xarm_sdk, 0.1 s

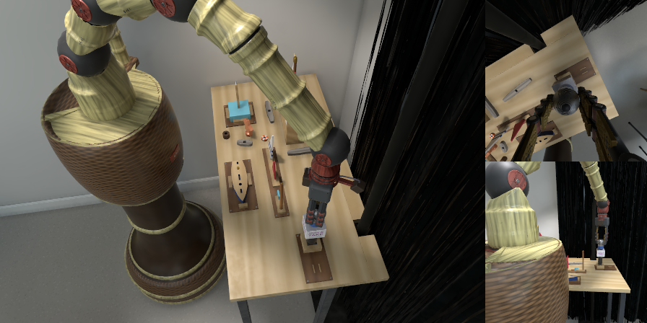R 690 -119 220, -1 1 -100, -3 -100 -1, 49. Camera 710 -625 1098, -24 56 -80, 95 30 -7
arm.set_servo_cartesian([690.4, -119.0, 219.8, -179.5, 0.6, -1.7])
arm.set_gripper_position(314)

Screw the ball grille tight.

arm.set_servo_cartesian([689.5, -119.4, 217.0, -179.5, 0.7, -1.2])
arm.set_gripper_position(379)
